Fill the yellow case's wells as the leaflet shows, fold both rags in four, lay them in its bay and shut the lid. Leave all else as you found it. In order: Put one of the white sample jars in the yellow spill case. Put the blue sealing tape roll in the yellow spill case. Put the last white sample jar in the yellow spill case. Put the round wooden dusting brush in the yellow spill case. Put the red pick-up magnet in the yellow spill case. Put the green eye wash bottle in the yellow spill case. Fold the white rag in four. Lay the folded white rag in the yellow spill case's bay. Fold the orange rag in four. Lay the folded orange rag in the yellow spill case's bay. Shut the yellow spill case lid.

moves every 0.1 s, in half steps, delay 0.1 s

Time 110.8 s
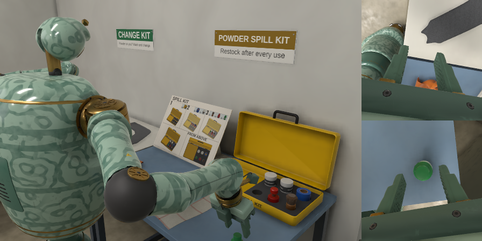C518 R537642431524594524570500428051e476571367 L367605604500600500575500566040e302560573

R500534500500500500463
R500520500
R499508499
hold
hold
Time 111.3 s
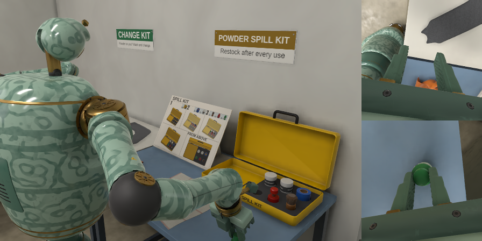C518 R537647431525594524570500428023e477572367 L367605605500600500575500566040e302560573

hold
R500472500
R500440500e490484493
R500412503e487480493 Le499496501
R503400511e497478497
R511410541500504500500
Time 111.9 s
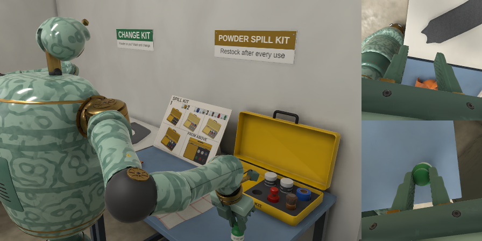C518 R537632432524594524569500428023e475568366 L367605604500600500575500566040e302560573

R519432573500508500500
R527462603500512500500
R530488619500514500500
R533498625499514499500
R532498624500514497500
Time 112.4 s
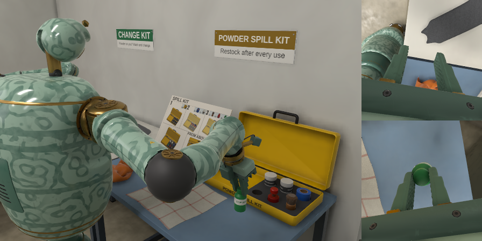C518 R543620456526594521562500422023e502563382 L367605604500600500575500566040e302560573

R530498622501516499500
R530500622501516499500e584480615
R533508614501514499500e567478616
R537516601501514499500e550484610
R542534581
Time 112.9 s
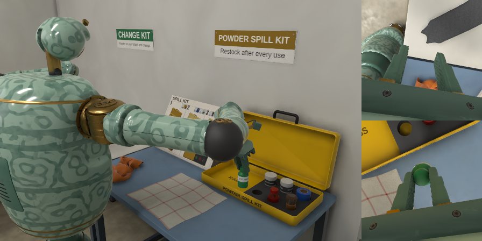C518 R553621489529594516550500413023e523559413 L367605605500600500575500566040e302559573

R546550560
R545552537
R536544520
R519526507
R506508500
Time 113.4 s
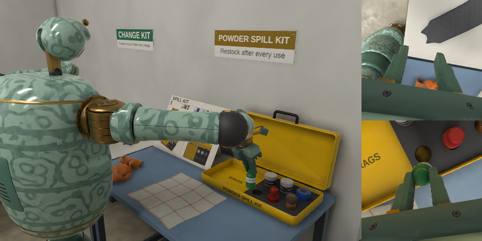C518 R563633502529594516548500412023e527562427 L367605605500600500575500566040e302559573

hold
hold
hold
hold
R519504507
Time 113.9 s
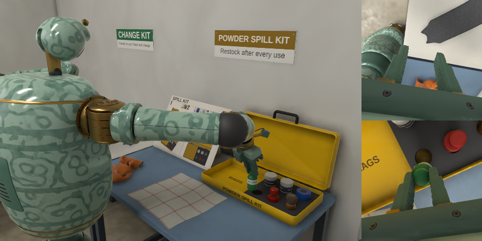C518 R563634502530594516548500412023e527562427 L367605605500600500575500566040e302559573

R536510515
R532520513
R517528508
R506528503
R501522499
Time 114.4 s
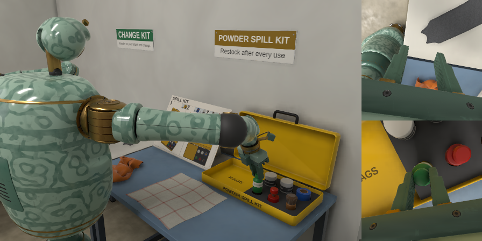C518 R570640505530594516548500412023e528565432 L367605605500600500575500566040e302559573

R499512499
hold
hold
hold
R500506500 L521504484
R500514500500500500510 L546510469500502500500
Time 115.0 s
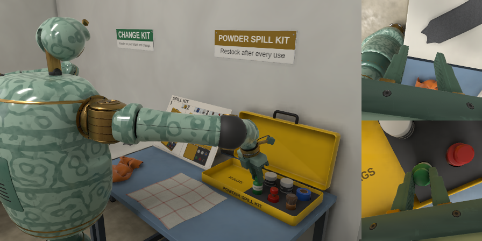C518 R570642505530594516548500412023e528566433 L368606604500600500575500566040e303560574

R500518500500500500508 L571516454
R500516500 L586520441
R500510500 L593522436500502500500
L594522435
L594522435
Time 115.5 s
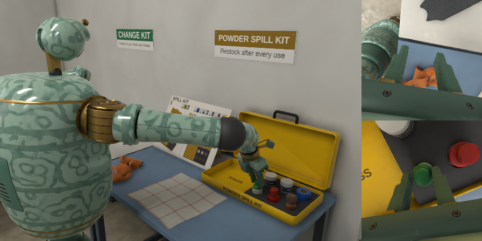C518 R570645505530594516548500412031e528568434 L390611589500600500576500565040e320565586

R499494499 L596522436
R499474499 L596520436499502499500
R500450500 L597522435
R499424499 L596522434
R490412496499504501509e500458483 L596520436501502499500
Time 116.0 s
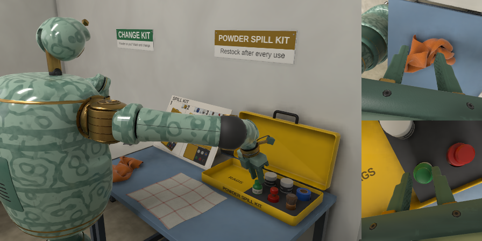C518 R570638505530594516548500412031e528564431 L416617571499600500577501564040e351571594

R459432486497528506500 L596522436
R426464474496554513500 L596522436499502499500
R407490464495566517500 L596522436
R397504463496570518500 L596522436500502497500e606524463
R391510463499572518500 L597522435e605526453
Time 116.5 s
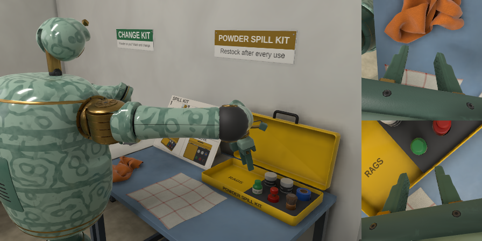C518 R553626499525597503509501400040e527558427 L443624553498600500578501563040e384575589

R391512463501572520500 L596522436e600520446
R393512465503574520500 L594526438500502497500e589522441
R393512468505574518500 L586534444e576530437
R394514469509572517500 L567552456
R402520473510568515500 L546566469
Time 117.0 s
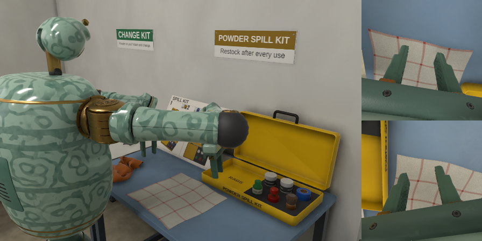C518 R524629490507600496444501417040e526562420 L468632536499600500579501561040e407582572

R427542481506548511500 L526566484
R457564487503524506500 L510556495
R480566495 L502534504
R493552499500502503500
R497530497 L499502501
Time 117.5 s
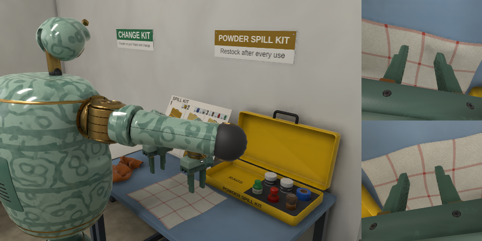C518 R510643486500600499422500438040e525568419 L473646533499600500579501562040e409590567

hold
hold
hold
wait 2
L499498501
hold
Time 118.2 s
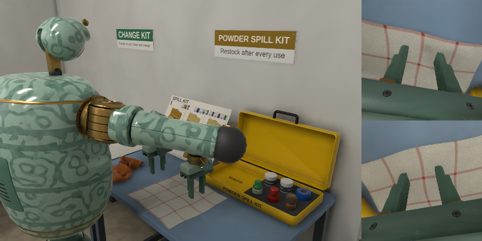C518 R510645486500600499421500438040e525569419 L473646533500600500579500562040e408590567

hold
hold
R500512500 L500510497
R503534500501498499500 L500532494500498500500
R504550498501496499500 L501548493500496500500
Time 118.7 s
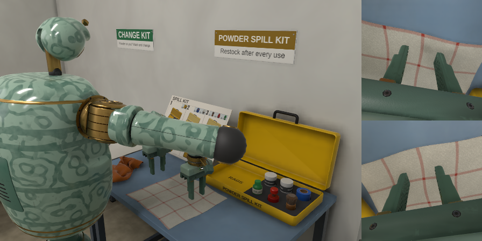C518 R511649486500600500422500438040e525570419 L473649532500600500578500562040e408592566

R504552498 L503552494500496500500
R503546497500498500500 L503546494
R501536499 L501534496
R500528500 L499526499
R500524500 L499526499
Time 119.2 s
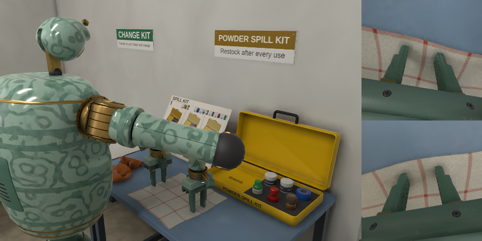C518 R511661486500600500423500436040e525575422 L473661531499600500577500564040e408598562

R499520499 L499522499
R499518499 L499518499500498500500
R500512497 L499514499
R500508497 L499510499
R500506497501500501490 L497506500500500500490
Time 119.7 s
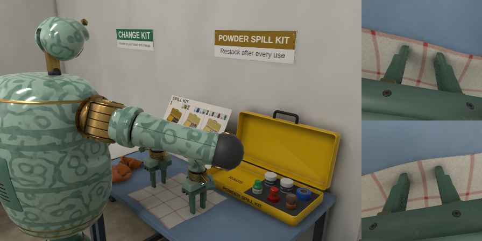C518 R511661486500600500423500436039e525575422 L473661531500600500577500564040e408599561

R501504499
R501504499500500500490 L499504501500500500490
R500504500500500500490
R500504500500500500490 L499504501500500500490
R500502497500500500490
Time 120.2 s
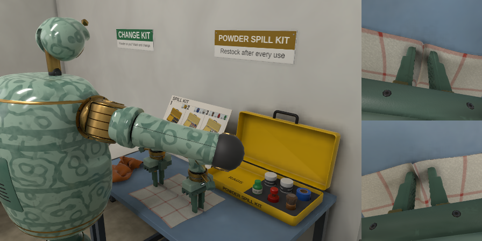C518 R511661486500600500423500436013e525575422 L473661531500600500577500564011e408599562

R500504497500500500493 L499504501500500500495
R500504500500500500495 L500504500500500500495
hold
R501504499 L499506501
R503504497 L497506503
hold
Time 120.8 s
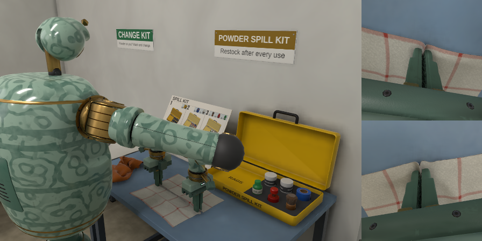C518 R511661486500600500423500436003e524575422 L473661531500600500577500564003e408599562

hold
hold
R512478508 L510480512501500499500
R525450521 L523452522503500497500
R532430530 L535430527504500496500
R536422534 L540422530507500493500
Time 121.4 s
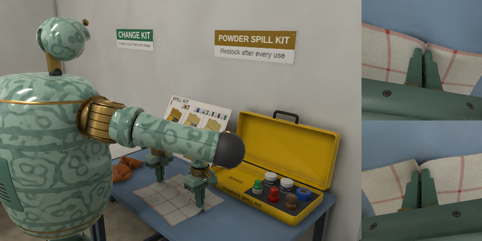C518 R515654489500600500423500436003e525572422 L477654534502600501577498564003e410593563

R541420536 L543420533507500493500
R542420537 L545420534507500493500
R541422538 L545420537507498493500
R538426536 L542426534507500493500
R523448522499500501500 L525448521504500493500
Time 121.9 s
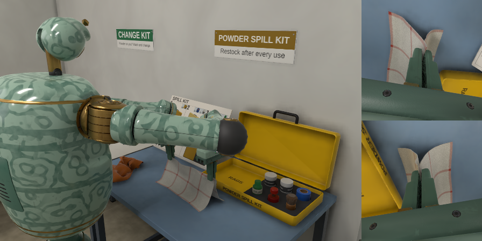C518 R527631499500600500423500436003e527564428 L489632544508599508576489564003e416579563

R501480501496500504500 L501478501
R475514479495500506500 L475514479499500501500
R456540462495502506500 L454540462497500506500
R445544453496500504500e495508470 L445544453496500504500
R443538452496500504500 L443538452496500504500
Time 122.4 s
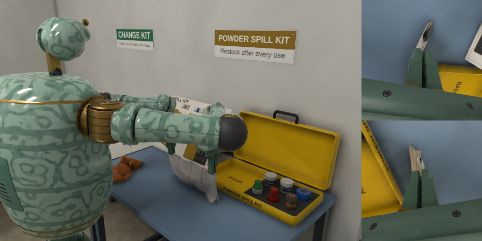C518 R522633495495600496423494436003e527565425 L484633540508599507576489564003e413583566

R446540455495500506500 L444542455495500506500
R449548458495500506500 L449548458495500506500
R452552460496500507500 L454552459496500507500
R454552462496500507500 L452554460496500507500
R458546466496500504500 L457548464495500506500
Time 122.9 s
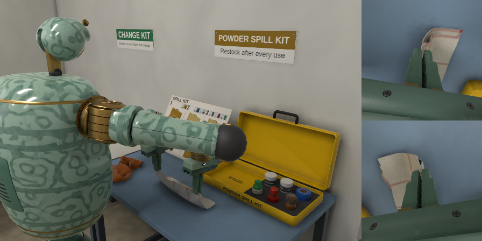C518 R508646483490599492424487437003e525570420 L470646528504600504576495564003e408591567

R461540469497500503500 L461542469496500504500
R465536470497500503500 L464536469497500503500e484532493
R465532470497500503523 L467532471497500503523
R468530473 L468530473497500503500
R471526478500500503500 L471526475
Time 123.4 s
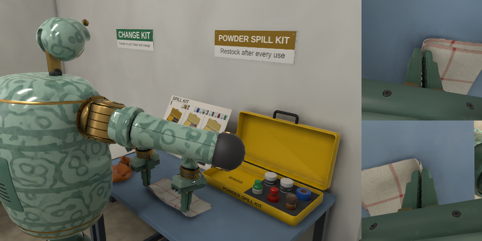C518 R498656475488599489424483437020e523574417 L460657520500600501577499564026e404599566

R483514486 L483514486499500501500
hold
hold
R500496500 L500496500
R500476500 L499476499
